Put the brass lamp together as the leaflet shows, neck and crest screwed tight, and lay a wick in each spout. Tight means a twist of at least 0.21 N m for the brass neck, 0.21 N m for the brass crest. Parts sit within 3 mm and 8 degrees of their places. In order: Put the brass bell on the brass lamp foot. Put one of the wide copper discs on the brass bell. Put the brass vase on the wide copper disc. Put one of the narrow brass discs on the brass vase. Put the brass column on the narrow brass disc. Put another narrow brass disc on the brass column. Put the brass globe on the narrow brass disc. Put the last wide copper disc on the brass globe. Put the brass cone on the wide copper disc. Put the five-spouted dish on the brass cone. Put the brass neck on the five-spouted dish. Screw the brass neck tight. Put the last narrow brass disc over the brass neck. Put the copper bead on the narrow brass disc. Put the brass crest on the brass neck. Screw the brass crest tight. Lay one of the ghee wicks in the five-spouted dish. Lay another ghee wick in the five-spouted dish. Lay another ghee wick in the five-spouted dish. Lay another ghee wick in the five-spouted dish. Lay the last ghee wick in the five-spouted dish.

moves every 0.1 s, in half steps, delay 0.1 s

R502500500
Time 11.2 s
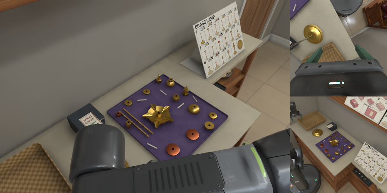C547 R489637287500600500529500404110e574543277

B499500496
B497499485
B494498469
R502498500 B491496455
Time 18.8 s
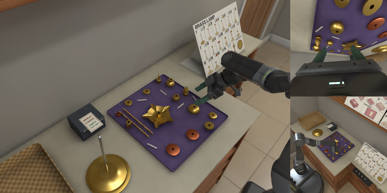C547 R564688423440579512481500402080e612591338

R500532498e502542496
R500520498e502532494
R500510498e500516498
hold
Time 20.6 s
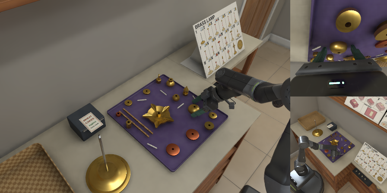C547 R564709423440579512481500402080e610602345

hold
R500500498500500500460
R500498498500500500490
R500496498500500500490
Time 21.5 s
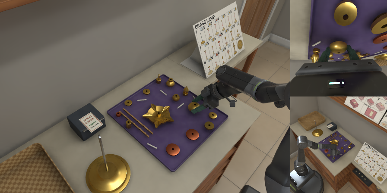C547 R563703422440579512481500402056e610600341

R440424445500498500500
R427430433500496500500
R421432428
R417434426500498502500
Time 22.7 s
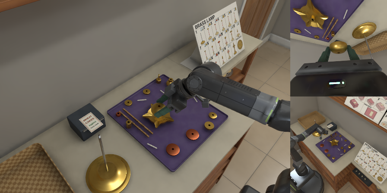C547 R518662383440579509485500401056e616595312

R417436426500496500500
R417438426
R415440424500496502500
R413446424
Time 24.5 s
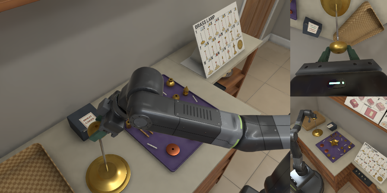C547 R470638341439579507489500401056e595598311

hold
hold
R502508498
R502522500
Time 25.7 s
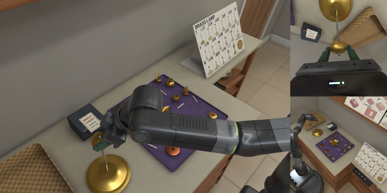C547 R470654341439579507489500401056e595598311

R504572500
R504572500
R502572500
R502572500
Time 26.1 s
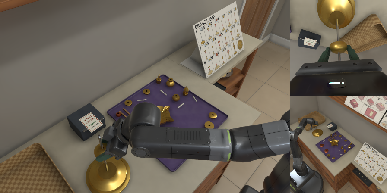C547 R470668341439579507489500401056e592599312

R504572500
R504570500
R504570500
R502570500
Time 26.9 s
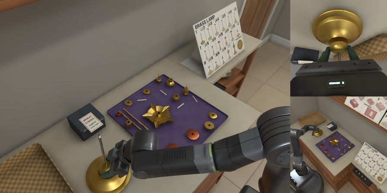C547 R470699341439579507489500401056e581603313

hold
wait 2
R502500500500500500517
hold
hold
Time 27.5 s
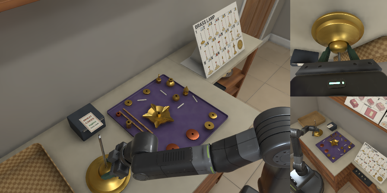C547 R470701341439579507489500401056e579603313

hold
hold
hold
R504496500
R510486500
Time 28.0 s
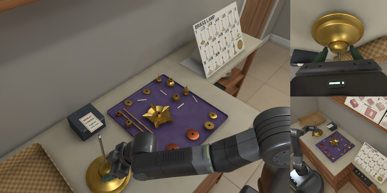C547 R470701342439579507489500401073e579603313

R520474499
R536458498
R550448498500500500505
R568454511
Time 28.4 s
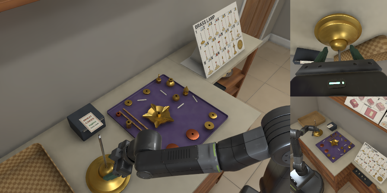C547 R473698341439579507489500401073e585601312

R583470524
R596488538
R604504549
R608514555
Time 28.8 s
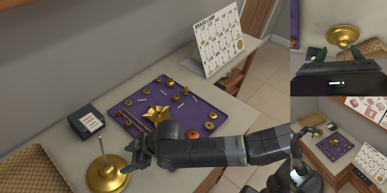C547 R491690346439579507489500401078e601597312

R608518555
R608520557
R608522557
R600520553
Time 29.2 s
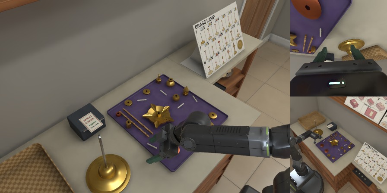C547 R514693357438579507489500401078e614595311

R588518546
R563512533
R539508522
R518504511
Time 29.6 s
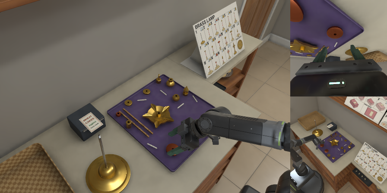C547 R532697367438578507489500401078e620595309

R506502504
hold
hold
hold
hold
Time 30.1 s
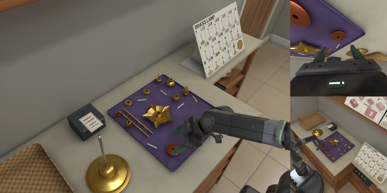C547 R534697368439579507489500401078e620595309

R498500500
hold
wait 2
R500512498
R500526498
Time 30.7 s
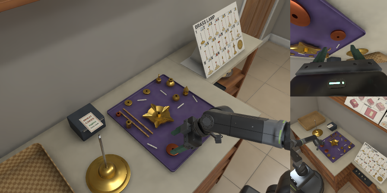C547 R534698368439579507489500401078e620595309

R498540500
R500548502
R500542500
R500526498
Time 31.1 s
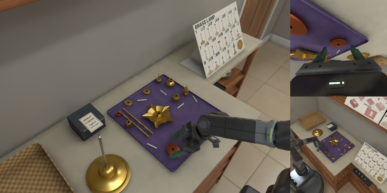C547 R534706368439579507489500401078e615595313

R500510498
hold
R502500500
hold
R500500500500500500460
R500500500500500500460
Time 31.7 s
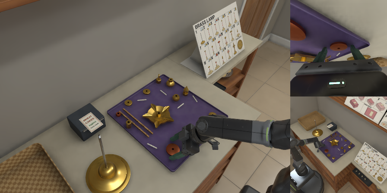C547 R534709368439579507489500401078e613595315

R500500500500500500460
R500498500500500500460
R500498500500500500460
R500498498500500500490
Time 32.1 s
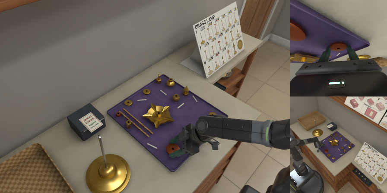C547 R534709368439579507489500401055e613595315

R500496498500500500490
R500484500500500500490
R500468500
R492444496
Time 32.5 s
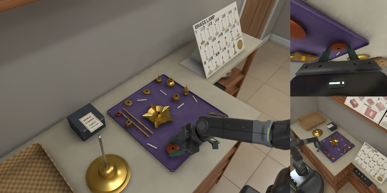C547 R534707368439579507489500401055e614595314

R480422491
R463410484
R449408478
R437408473
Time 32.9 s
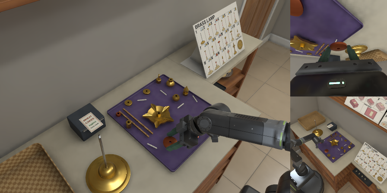C547 R528690366439579507489500401055e621595308

R431408471
R425406469
R423406469
R423406469
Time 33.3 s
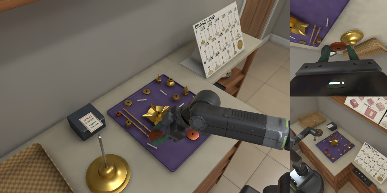C547 R513671359440579507489500401055e623595307

R425408469
R423408469
R421410466
R416418464
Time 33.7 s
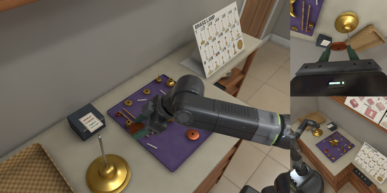C547 R497651353440579507489500401055e617595309

R412428462
R410450462
R416468464
R437486473
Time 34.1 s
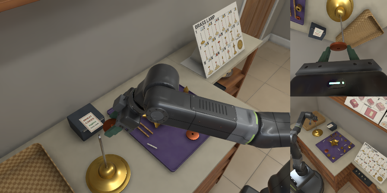C547 R478638345440580507489500401055e603596311

R463494484
R484498493
hold
R502498500500500502500
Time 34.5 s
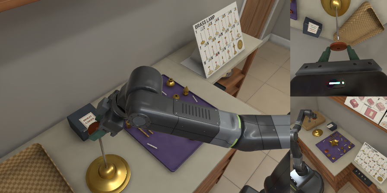C547 R470638341439579507489500401055e594598311

hold
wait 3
R504496500
R506496500
hold
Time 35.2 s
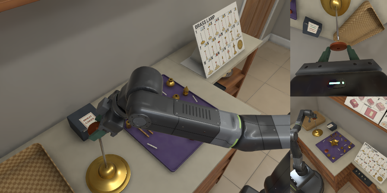C547 R470638342439579507489500401055e594598311

hold
hold
R502510498
R504524498
R504530500
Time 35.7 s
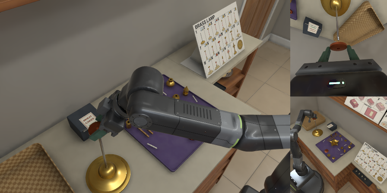C547 R470638341439579507489500401055e595598311

R504530500
R502528500
R502528500
R504538500
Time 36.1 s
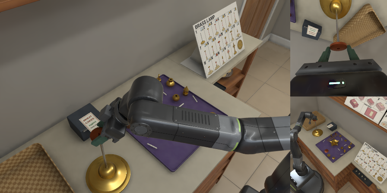C547 R470645341439579507489500401055e595598311

R504552500
R504564500
R504572500
R504576500
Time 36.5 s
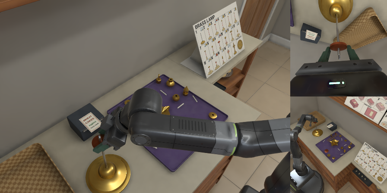C547 R470656341439579507489500401055e594598311

R504574500
R504574500
R504576500
R504576500
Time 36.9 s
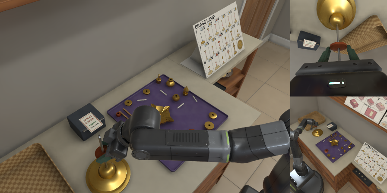C547 R470673341439579507489500401055e591599312

R504572500
R504566500
R504554500
R504538500
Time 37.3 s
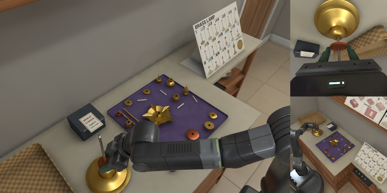C547 R470687341439579507489500401055e585601312

R504522500
R504508500
hold
hold
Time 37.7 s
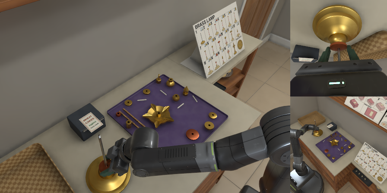C547 R470695341439579507489500401055e583602313

R502498500500500500516
hold
hold
hold
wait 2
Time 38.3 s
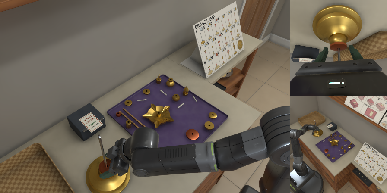C547 R470695341439579507489500401071e582602313

R504498500
R512488499
R520474499
R534458498
R544448502500498500497
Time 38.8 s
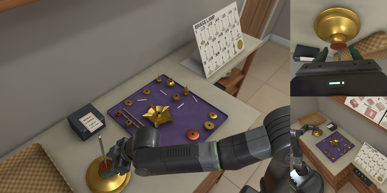C547 R472692341439579507489500401071e585601312

R551450522500496500500
R554464546500494500500
R557480575500494500500
R556494597500492498500
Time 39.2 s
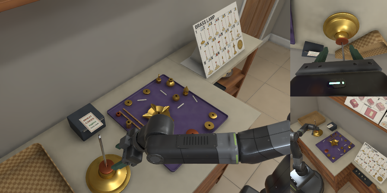C547 R482683346438578505492500400068e597598313

R553502608500490498500
R551506610500488500500
R551508610500488500500
R553508610502490500500
